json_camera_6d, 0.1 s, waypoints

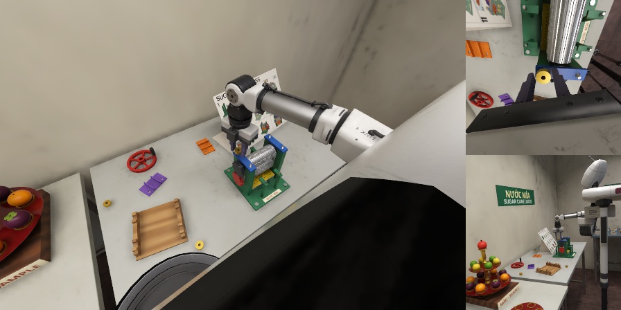R 19 -17 624, -1 66 75, 78 47 -40, 34. Base. Head -34 49. Camera 665, 0 -66 -75
{"arm": {"position": [0.019, -0.017, 0.624], "rotation": [0.623, -0.585, 0.519, 0.782, 0.475, -0.403], "gripper": 0.034}, "base": [0.000, 0.000, 0.000], "head": [-0.599, 0.850]}

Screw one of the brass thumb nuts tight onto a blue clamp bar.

{"arm": {"position": [0.020, -0.018, 0.624], "rotation": [0.341, -0.707, 0.619, 0.940, 0.264, -0.216], "gripper": 0.034}, "base": [0.000, 0.001, 0.001], "head": [-0.598, 0.850]}
